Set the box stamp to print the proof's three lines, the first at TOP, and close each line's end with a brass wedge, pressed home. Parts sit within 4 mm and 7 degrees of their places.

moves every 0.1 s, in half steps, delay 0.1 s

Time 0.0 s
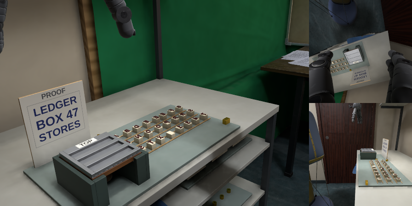C522 R468513351499600499408499461153t500408677i515590678m485590678e577421381

R501498498
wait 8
R502500501t500501500i500499500m500499500
R503506512t500509500i500491500m500491500e510494498
R506512529500498500500t500512500i500488500m500488500e519488498
R509520554500494500500t500511500i500489500m500489500e522496515
R512530575500492500500t500509499i500490499m500490499e520508537
R514540589500490500500t500507500i500489500m500489500e519516547
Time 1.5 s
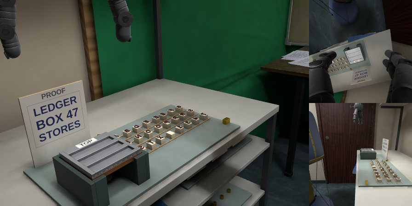C522 R469516360499600499409499459134t500421677i515577679m485577679e581420384

R516544595500488500500t500506500i500489500m500489500
R516544595502486501500t500506500i500489500m500489500
R517544593502486501500t500507500i500489500m500489500
R515544592502486501500t500507500i500489500m500489500
R515546592503484499500t500508500i500489500m500489500
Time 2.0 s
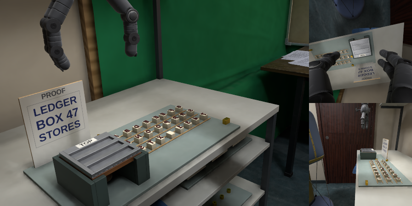C522 R473529386499600499414499448107t500431677i515561678m485561678e586426397

R513550591503484499500t500508500i500488500m500488500
R512552588502484501500t500509500i500488497m500488497
R513556587502486501500t500509499i500488491m500488491
R514560585501486498500t500509499i500488485m500488485
R511566577503488499500t500509500i500489485m500489485
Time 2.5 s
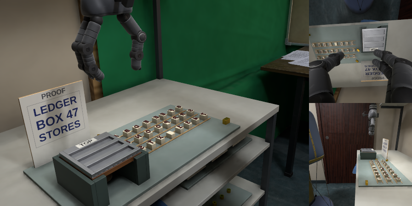C522 R476544411500600499423499436076t500444677i515542673m485542673e587433407

R510572567502488501500t500512493i500490490m500490490
R507568550502490501500t500512489i500490496m500490496
R505560531502494501500t500512485i500490499m500490499e490532524
R503546512t500512488i500488500m500488500e490522515
R501530503502498501500t500509493i500495500m500495500
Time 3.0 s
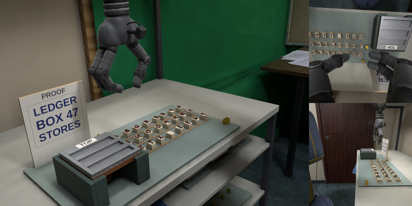C522 R479562426500600500428500430042t500462664i515526660m485526660e586442415

R501514498t500507497i500495500m500495500
Rt500505499
Rt500505500
Rt500508500
hold
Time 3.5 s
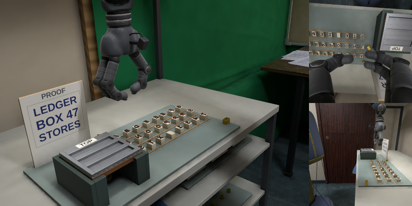C522 R479565426500600500429500430025t500473659i515520660m485520660e586443416

Rt500505500
R497498496t500500499i500498499m500498499
R498496495t500503498i500496498m500496498
Rt500501499i500499499m500499499
Rt500504499i500498499m500498499
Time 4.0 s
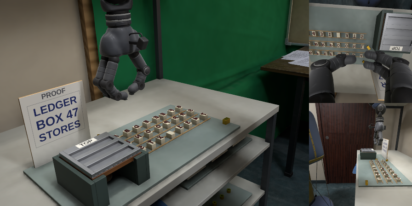C522 R478565426500600500429500430018t500478658i515518660m485518660e586443416

Rt500501501i500502501m500502501
hold
R502498501
R509498504 B500501503
R517498511500502500500 B500503506
R525498517500504500500 B499505509
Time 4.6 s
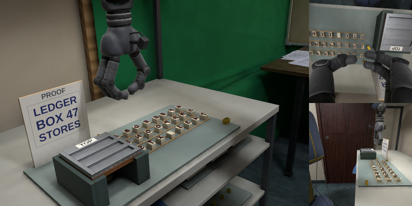C522 R479564426500600500429500429016t500480658i515519660m485519660e586442416

R531498522501506498500 B499506511
R540498527501506498500 B499508514
R549498532500506500500e540498519 B499509516
R554498538500508500500 B498510519
R560496540500508500500 B498510521
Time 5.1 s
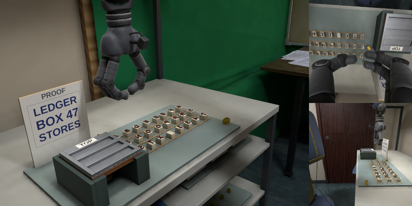C522 R479565426500600500429500430016t500480658i515519660m485519660e586441418

R563496543500508500500 B498511522
R566498546501508498500e555498525 B498512522
R565498547501510498500e554496523 B498513523
R566496545501510498500e558498525 B499513523
R567498544500508500500e558500524 B499512523
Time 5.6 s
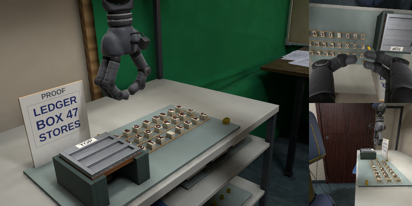C522 R479564426500600500429500430016t500480658i515519660m485519660e585440422

R566498545500508500500 B498512522
R563498542500508500500 B498511522
R559496538501508498500 B498510520
R551498536501508498500e541502516 B498510518
R544498532501508498500e536500513 B499509516
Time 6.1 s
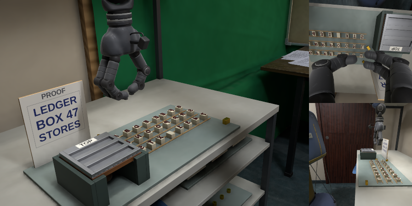C522 R479564426499600500429500429016t500480658i515519660m485519660e585440424

R538498526e531502512 B499507514
R532498521498504499500e525504510 B499506511
R524496515e519504508 B499505508
R515496507500502500500 B500503505
hold
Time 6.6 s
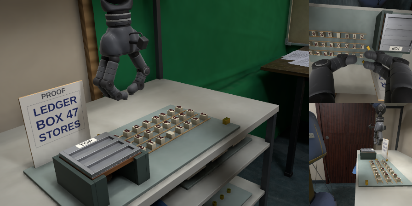C522 R479564426500600499429499429016t500480658i515519660m485519660e584440424

hold
hold
hold
hold
E494500
E476500
